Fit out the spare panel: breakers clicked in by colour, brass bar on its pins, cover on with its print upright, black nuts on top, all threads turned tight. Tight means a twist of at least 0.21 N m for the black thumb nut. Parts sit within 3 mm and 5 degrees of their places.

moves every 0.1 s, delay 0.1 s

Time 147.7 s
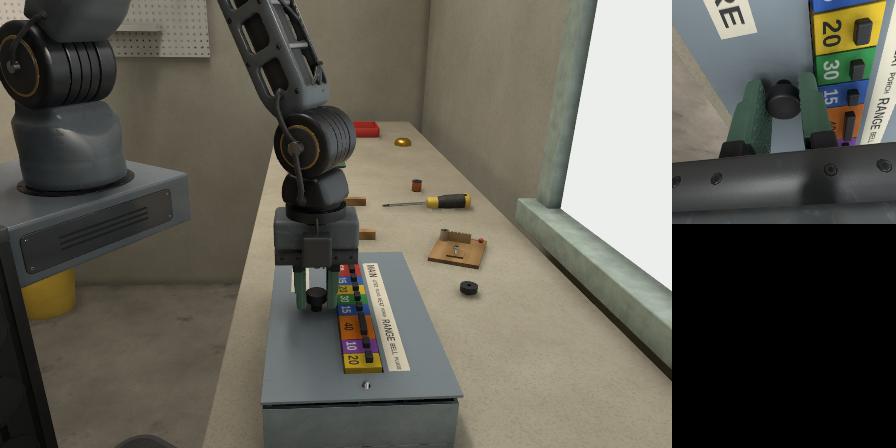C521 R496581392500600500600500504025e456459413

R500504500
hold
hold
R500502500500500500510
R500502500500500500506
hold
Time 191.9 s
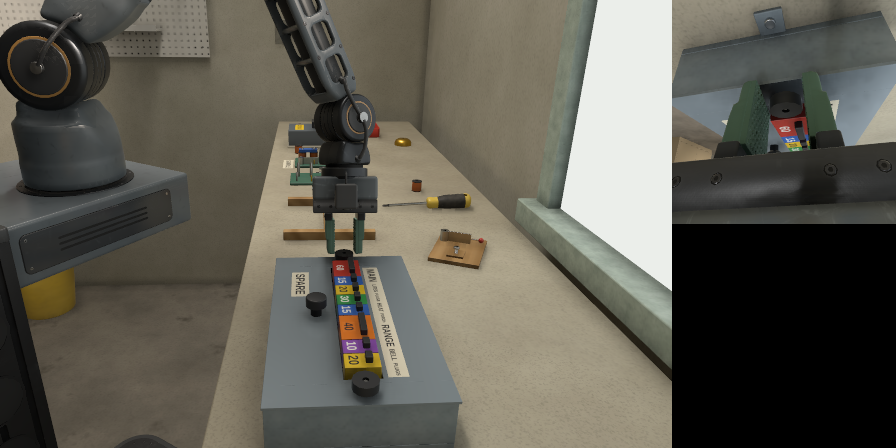C521 R506582434501596473600500504029e463460444

R498500483
R499501478
R499502479
R502501485
R505501495
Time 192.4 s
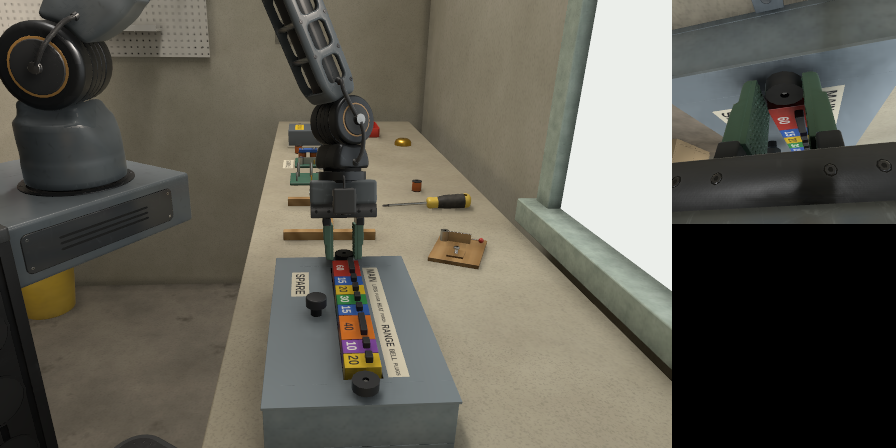C521 R505582426502596474600499505030e463459439

R505501506
R504502515
R502501522
R502501522
R503500516
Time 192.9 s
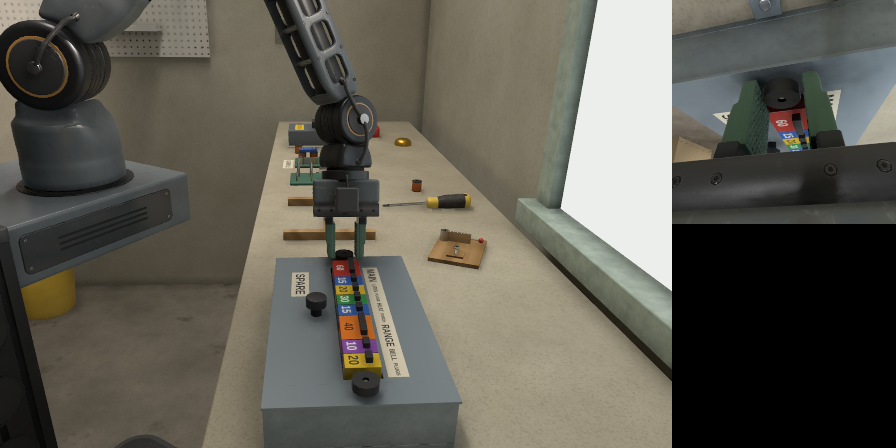C521 R506582431500596473600501504030e464460443

R503500508
hold
hold
R499500501
R495500499
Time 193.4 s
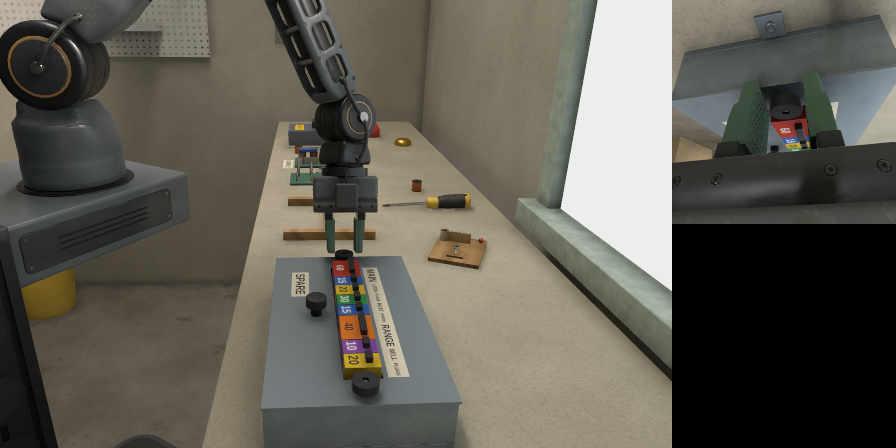C521 R506582434500596473600501504030e464460444

R495500491
R498499483
R498500478
R499502479
R502501486
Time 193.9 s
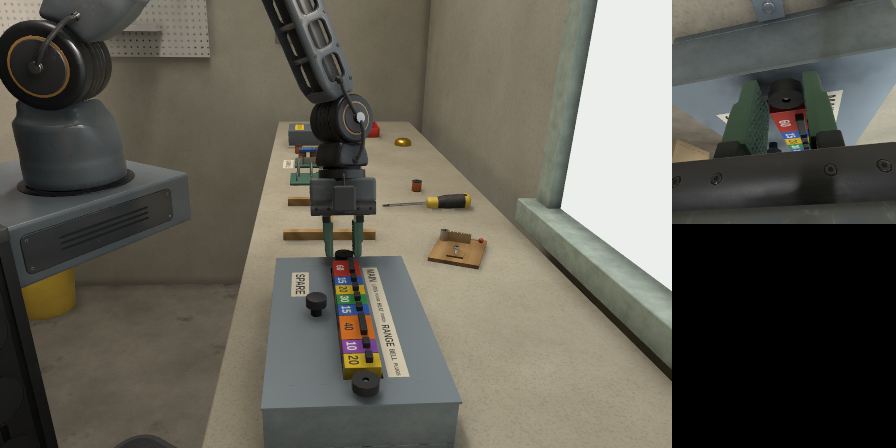C521 R505582428502596474600499505030e463459439

R506501494
R505501505
R504502515
R502501523
R501500524501499499500
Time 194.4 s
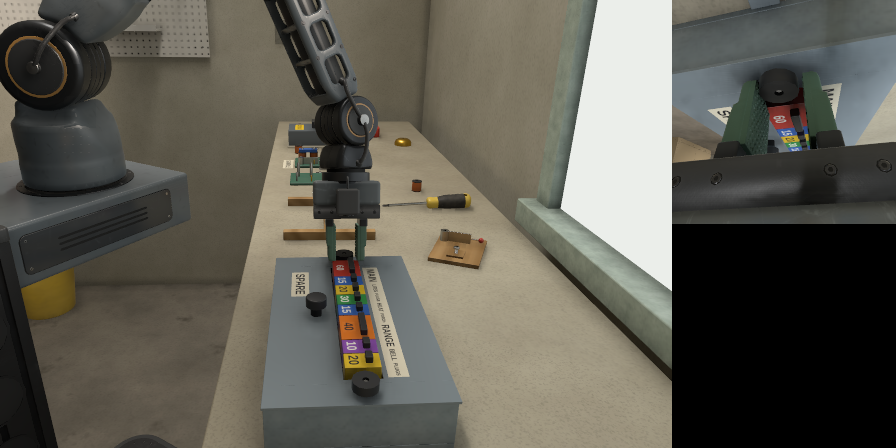C521 R506582428501596473600501504030e464460440

R499501514506496500500
R497502505512491501500
R496502499515484502500
R497502497515479503500
R498502497512482503500
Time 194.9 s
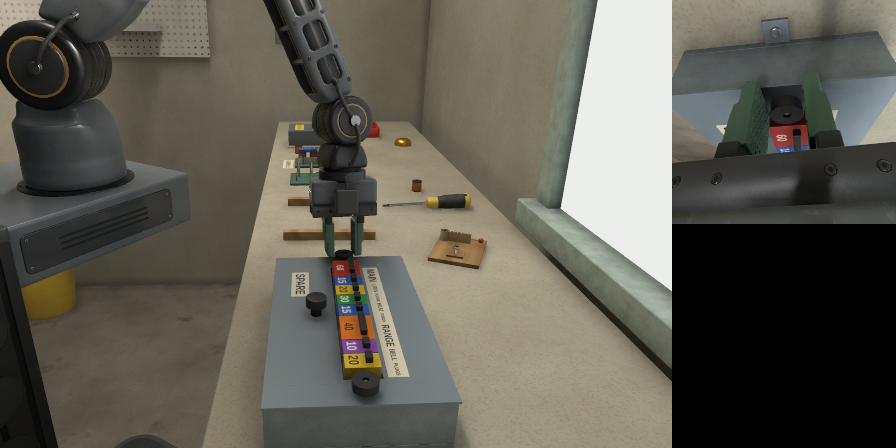C521 R505583433502599489598500521029e463459438

R499502499509487502500
R499502500505493501500
hold
R500500500
hold
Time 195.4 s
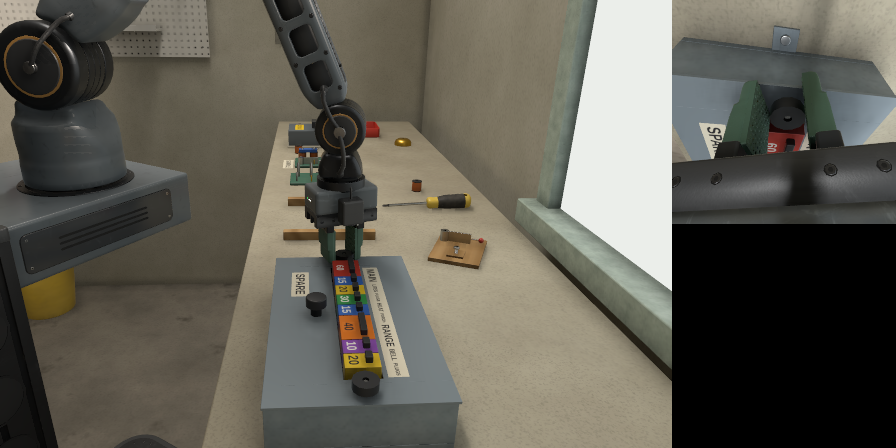C521 R504584432501600500593499536029e463459435

R500500500500500500470
hold
hold
hold
hold
R500499500500503501500
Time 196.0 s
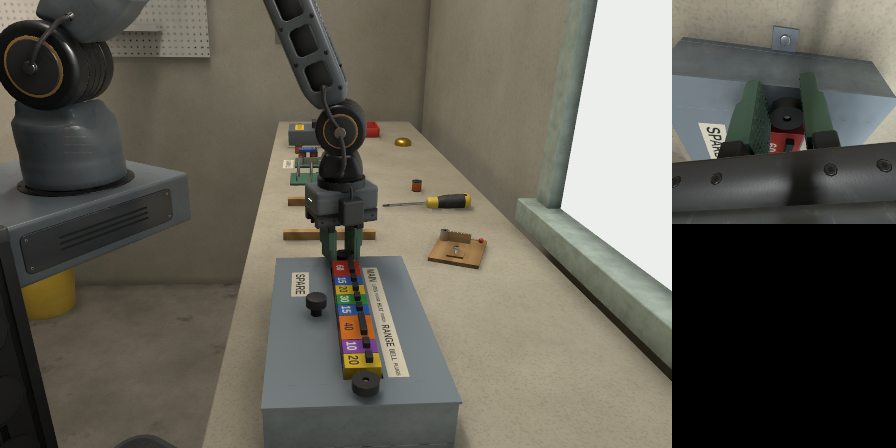C521 R504584432501600500593499536026e463459435

R501499500500508501500
R501500501500514500500
R502500501499519500500
R502500501500522500500
R503499500500524500500
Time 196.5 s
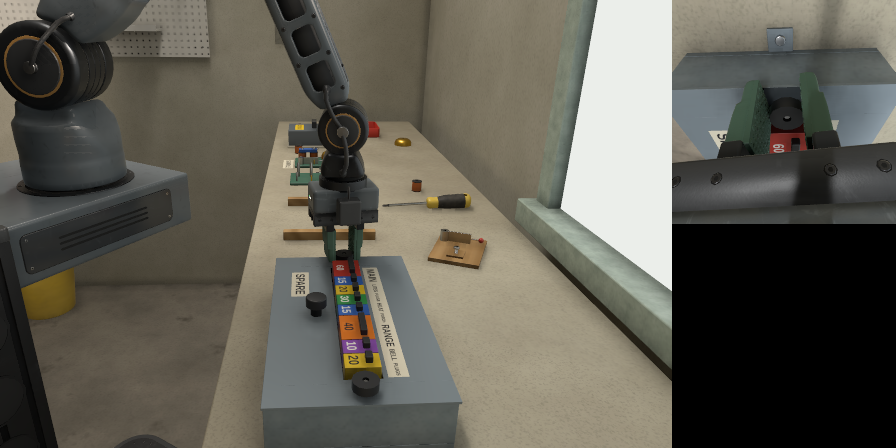C521 R505584433500600500599500512026e463459435

R503499499500524500500
R502499500500522500500
R502499500500517500500
R501500500500512500500
R501500500500508500500
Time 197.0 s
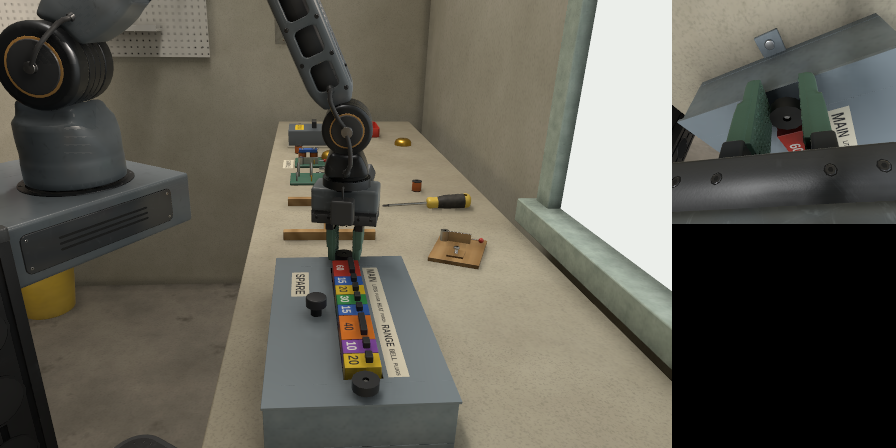C521 R506584433500600500598500480025e464460435

hold
hold
R501500500500506500500
R501499500500511500500
R502499500500516500500
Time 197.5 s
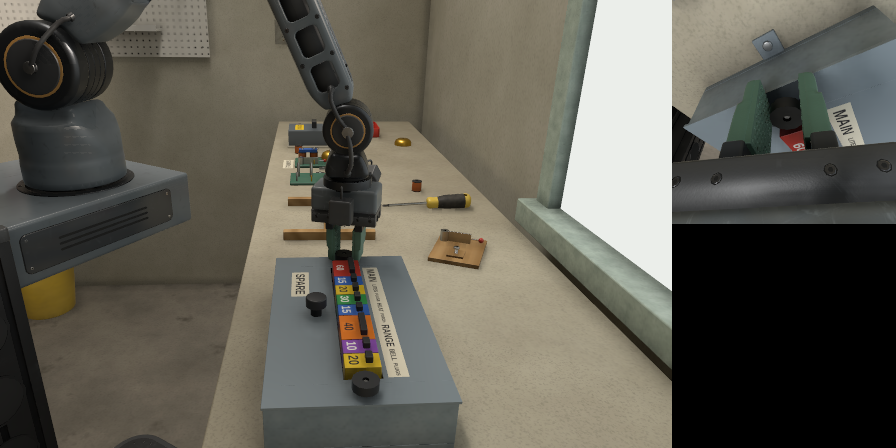C521 R506584433500600500596500471025e464460435

R502499499500518500500
R502499499500516500500
R501499500500512500500
hold
R500499500500504500500
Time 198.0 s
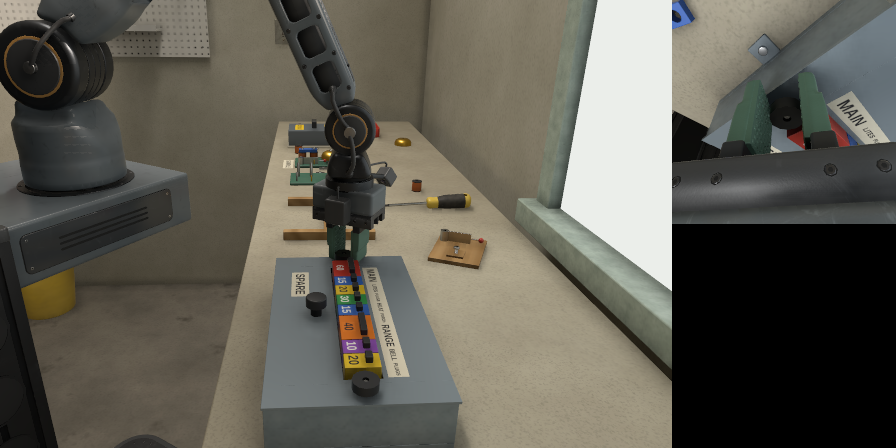C521 R507584432500600500588500453025e464460435

hold
hold
hold
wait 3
R499499500500501500510
R499499500500501500508
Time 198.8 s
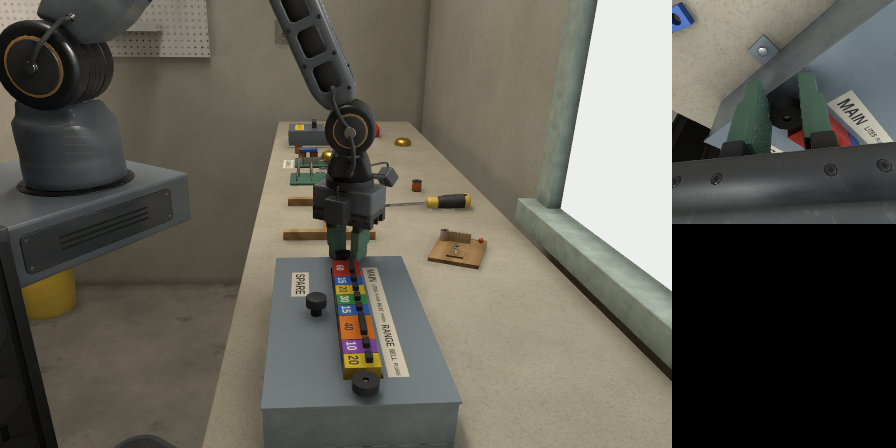C521 R507584432500600500587500451025e464460435

hold
hold
R500499500
hold
hold
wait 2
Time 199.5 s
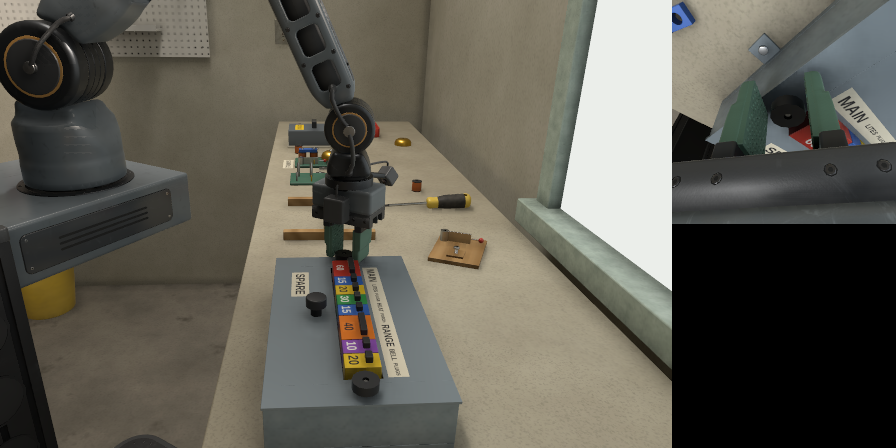C521 R507583432500600500587500451033e464460435

hold
R500501500
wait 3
R500495500
R500488500500500500527
R498474500
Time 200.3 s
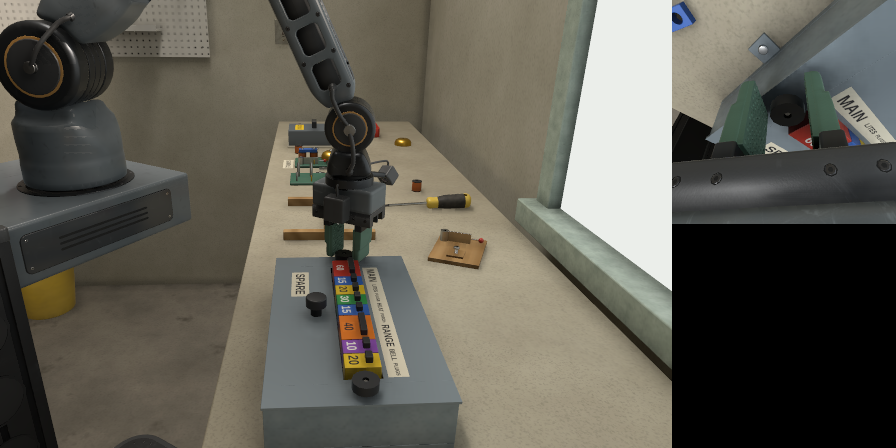C521 R507581432500600500587500451033e463459435

R495460500
R486452501
R477452501
R471462502
R470475501
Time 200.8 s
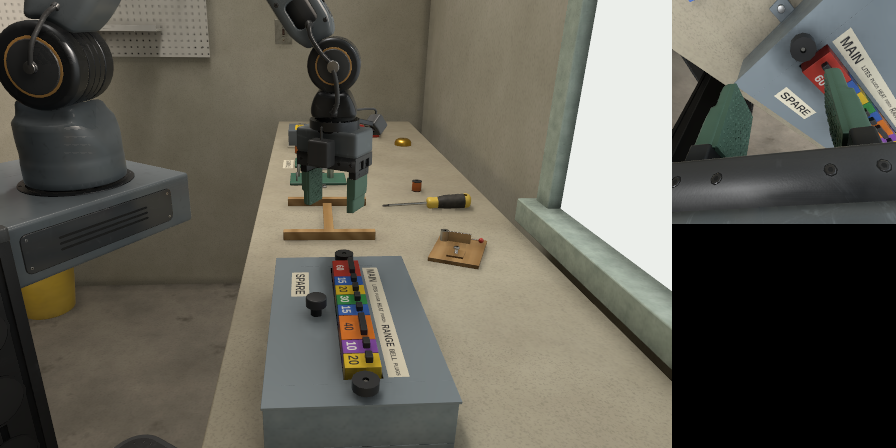C521 R499559433500600500587500451060e443444436

R478488501
R487496501
hold
R499500500
hold
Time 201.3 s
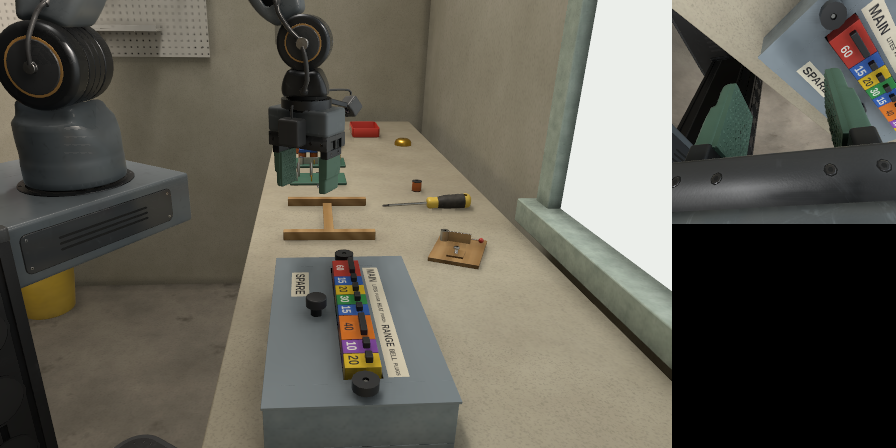C521 R492556433500600500587500451060e437441437

hold
R503503500500496500476
R506508500500490500500
R514519500500479500500
R520528500500469500500
R524532499500463500500
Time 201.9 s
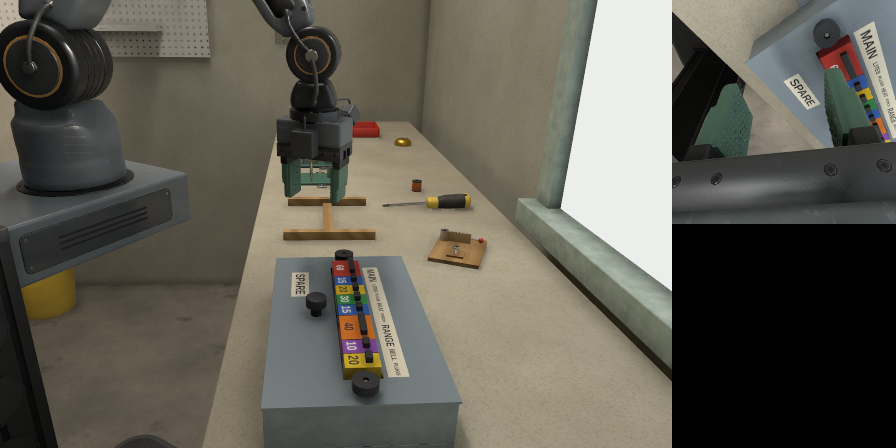C521 R497563433500600500597500477052e446446436

R523531499500464499500
R517524499500473499500
R510517500500483500500
R504514500500492500500
R501516500
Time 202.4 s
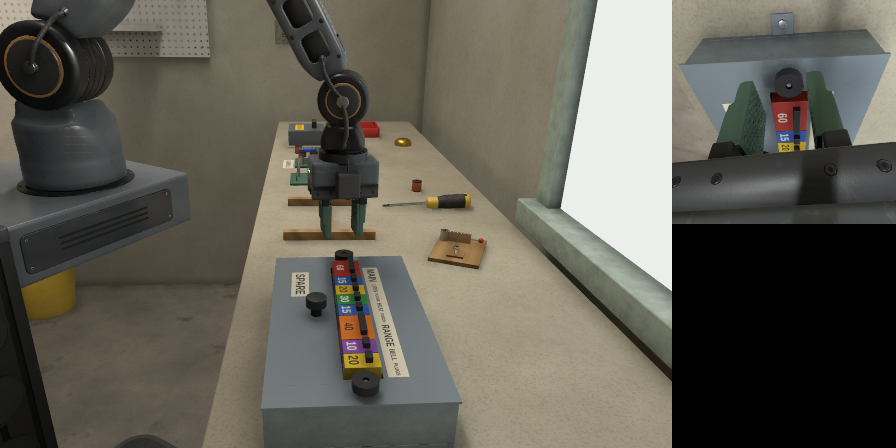C521 R505575433499600500598501519036e458454435

R500518500
R500518500
R500514500
R500509500
R500504500
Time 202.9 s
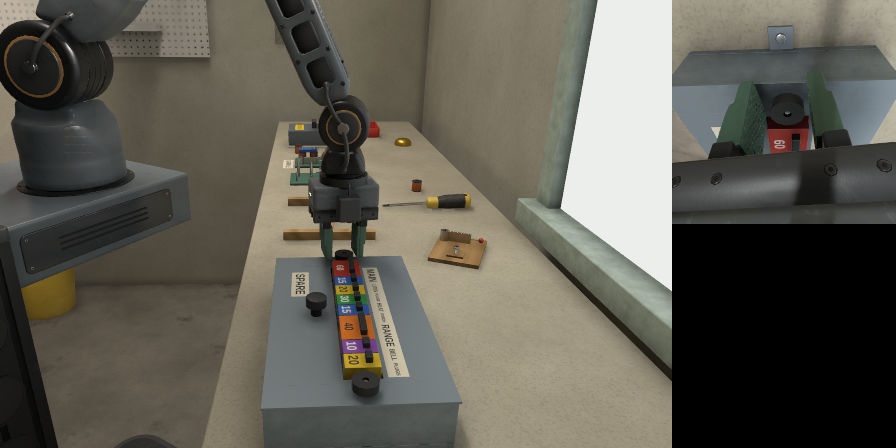C521 R505583433500600500598500519036e463459435

hold
hold
R500500500500500499464
hold
R500500500500500500500
hold
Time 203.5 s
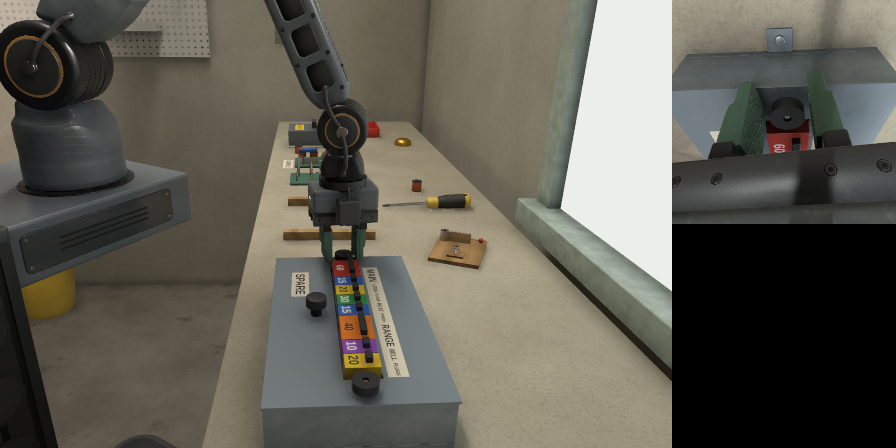C521 R505584433501600500598499519036e463459435

hold
hold
hold
R500500500500504500500
R501500500500508500500
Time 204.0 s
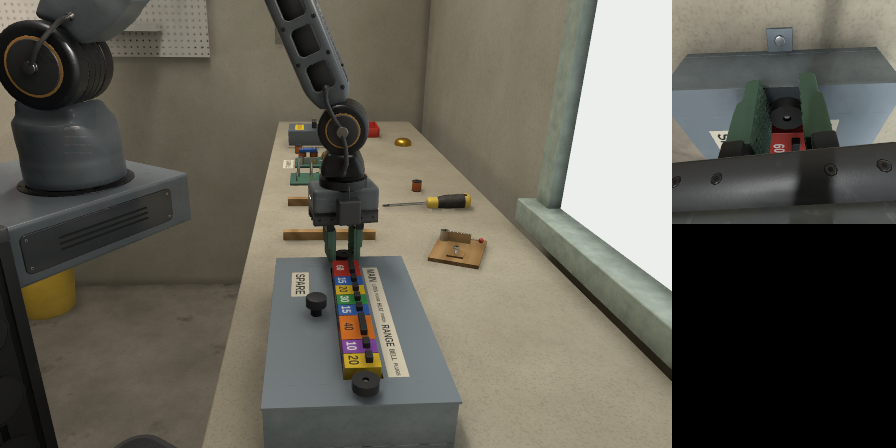C521 R505584433500600500598500519025e463459435

R502500500500516500500
R502500500500522500500
R502500500500524500500
R502500500500523500500
R502500500500519500500
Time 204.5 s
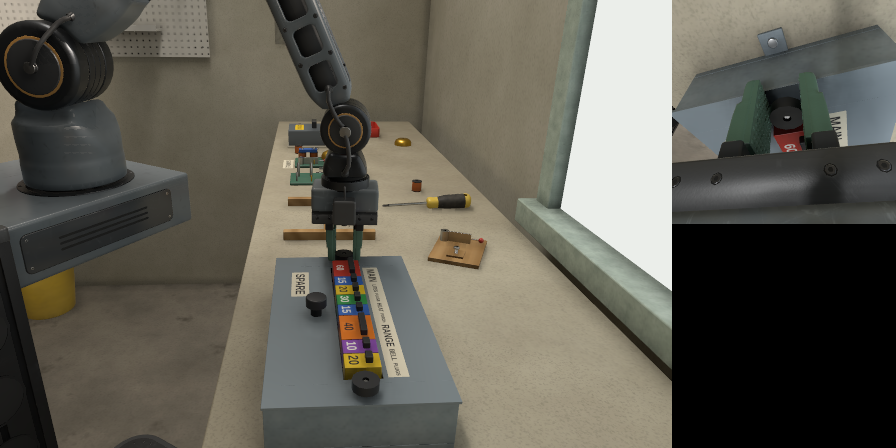C521 R506584433500600500599500488026e464460435

R501500500500515500500
hold
R500500500
hold
hold
R500500500500502500510
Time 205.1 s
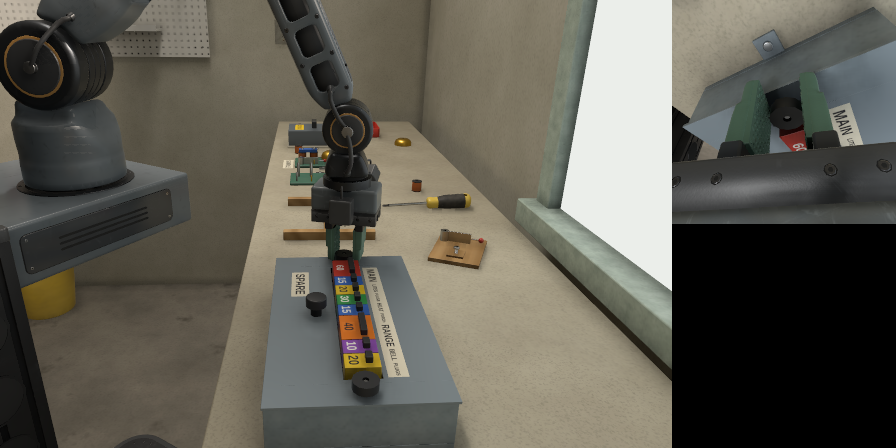C521 R506584433500600500597500476026e464460435

R500500500500502500506
hold
hold
hold
hold
hold
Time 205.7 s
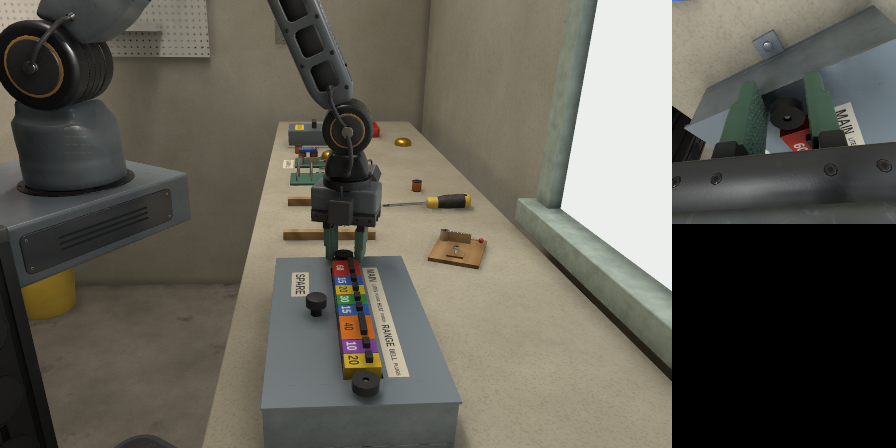C521 R506584433500600500597500475032e464460435

hold
R500495500
R499488500500500500527
R498473500
R495460500
R487452500
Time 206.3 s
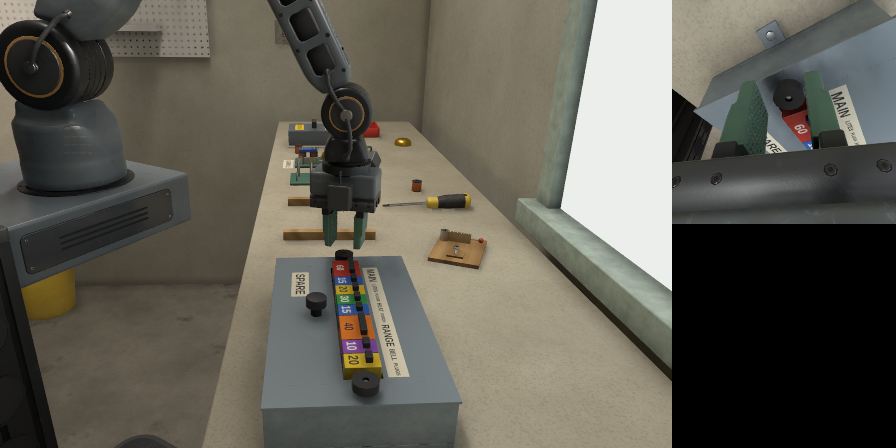C521 R506573433500600500597500475032e457453436

R477453501
R471462501
R470474502
R477487501
R487496501
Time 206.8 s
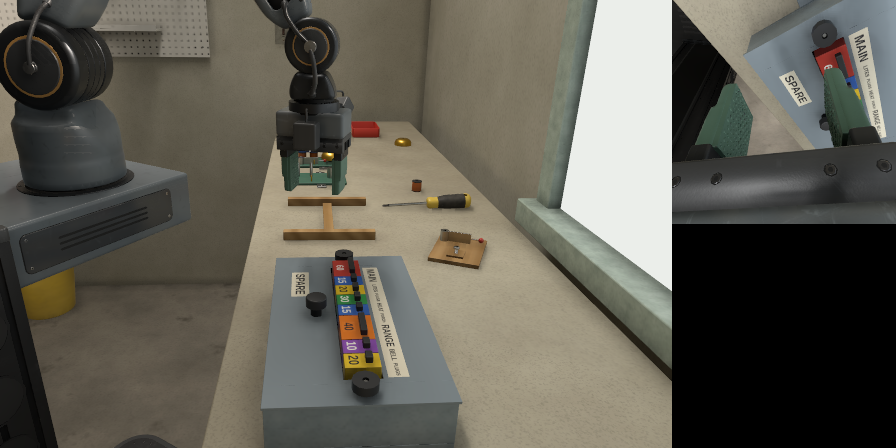C521 R493556433501600500597499475059e437441437

R495500500
hold
hold
hold
hold
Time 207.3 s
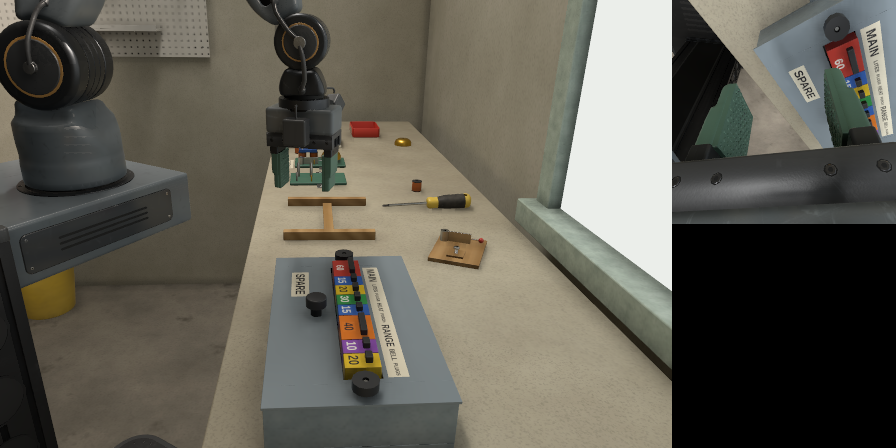C521 R491556433500600500597500475059e436441437

hold
hold
hold
hold
hold
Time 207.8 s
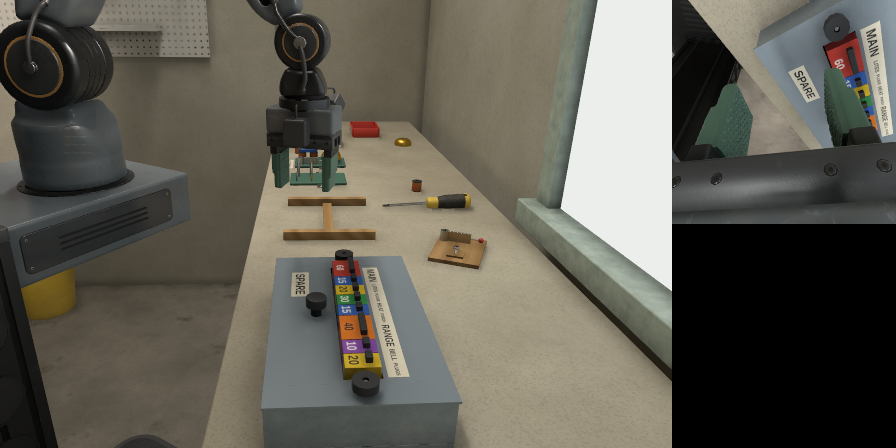C521 R491556433500600500597500475059e436441437

done
